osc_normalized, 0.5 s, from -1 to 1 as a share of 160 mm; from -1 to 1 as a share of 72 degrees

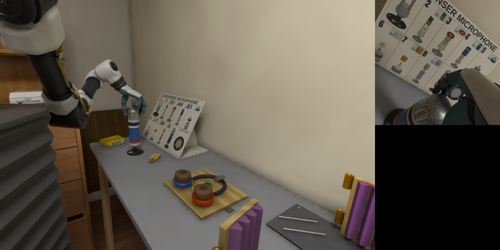R 555 -265 202, 0 0 -100, 46 -89 0, 54, tips 15 12 125, 24 81 126, 6 82 126, -10 40 61, -22 40 55. Base. Camera -410 -451 402, 96 -7 -26, -7 -100 2

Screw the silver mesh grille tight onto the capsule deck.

[-0.001, 0.002, -0.002, 0.003, 0.003, 0.759, -0.10, 0.000, 0.006, 0.000, 0.000, 0.000, 0.000, 0.000, -0.007, 0.000, 0.001, -0.005, 0.018, 0.000, -0.008, 0.024, 0.000, 0.000, 0.000]
